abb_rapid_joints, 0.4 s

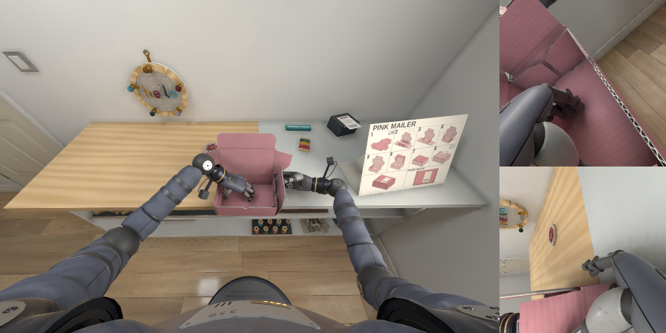R joints 14 17 -4 75 95 -70 39, 531 -117 77, -16 97 17, 77 22 -59, 96, tips 15 -13 122, 24 106 124, 6 106 125, -10 40 66, -21 39 59. L joints 32 23 -42 91 68 -78 -55, 471 50 16, 1 -1 -100, 6 100 -1, 84, tips 15 2 124, 21 -96 126, 3 -98 125, -12 -97 121, -28 -97 106. Torso joints 725. Base. Head 0 50. Camera 125 -1 632, 64 0 -77, 0 -100 0
T_ROB_R: MoveAbsJ [13.5,17.2,-4.4,75.4,94.5,-69.9,39.0], vmax, fine, tool0;
T_ROB_R: g_MoveTo 96.0;
T_ROB_R: Set_thumb [15.5,-13.0,122.5];
T_ROB_R: Set_index [23.5,106.1,124.2];
T_ROB_R: Set_middle [6.5,106.2,125.3];
T_ROB_R: Set_ring [-10.4,40.2,65.8];
T_ROB_R: Set_little [-21.0,39.1,59.3];
T_ROB_L: MoveAbsJ [31.8,22.9,-42.2,90.7,67.6,-77.7,-55.0], vmax, fine, tool0;
T_ROB_L: g_MoveTo 83.9;
T_ROB_L: Set_thumb [15.2,2.1,124.4];
T_ROB_L: Set_index [21.0,-95.9,125.8];
T_ROB_L: Set_middle [3.4,-97.7,124.6];
T_ROB_L: Set_ring [-12.2,-96.7,121.4];
T_ROB_L: Set_little [-28.3,-97.2,105.9];
Set_torso [724.8];
Set_base [0.0,0.0,0.0];
Set_head [0.1,50.0];

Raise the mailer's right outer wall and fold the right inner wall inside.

T_ROB_R: MoveAbsJ [5.1,18.0,-5.2,92.1,84.5,-60.4,44.9], vmax, fine, tool0;
T_ROB_R: g_MoveTo 95.4;
T_ROB_R: Set_thumb [16.4,-10.9,123.2];
T_ROB_R: Set_index [23.6,106.2,124.3];
T_ROB_R: Set_middle [6.7,106.1,125.8];
T_ROB_R: Set_ring [-10.5,40.4,65.7];
T_ROB_R: Set_little [-20.6,39.1,59.1];
T_ROB_L: MoveAbsJ [31.7,22.7,-42.6,89.3,67.5,-77.7,-56.0], vmax, fine, tool0;
T_ROB_L: g_MoveTo 82.1;
T_ROB_L: Set_thumb [14.3,1.2,124.6];
T_ROB_L: Set_middle [4.3,-96.4,125.7];
T_ROB_L: Set_ring [-12.3,-96.7,121.4];
T_ROB_L: Set_little [-27.8,-97.8,105.6];
Set_head [0.2,50.0];
